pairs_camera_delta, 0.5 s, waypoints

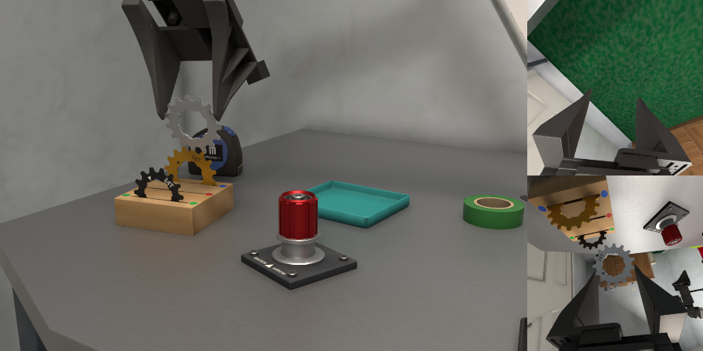R -75 -69 652, -22 87 -44, 93 6 -36, 61. L 123 118 28, 2 97 25, 16 25 -96, 75. Camera 232, -2 -96 -26

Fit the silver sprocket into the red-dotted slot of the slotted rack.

R: position x=-18 y=-3 z=+28 rotation rx=-12.8 ry=+1.5 rz=+6.4 grip=-10 | L: position x=+0 y=+0 z=+0
